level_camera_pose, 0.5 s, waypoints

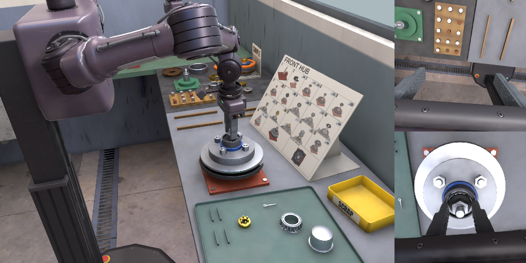R 66 549 931, 0 100 0, -26 0 96, 36. L -106 361 1455, 0 100 0, 21 0 -98, 110. Base. Camera 705, -4 50 86, 100 7 0
R516637483500600500474500596036 L474590614500600500521500402110 B500500500

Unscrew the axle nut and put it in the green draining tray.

R516638483500600500473500596015
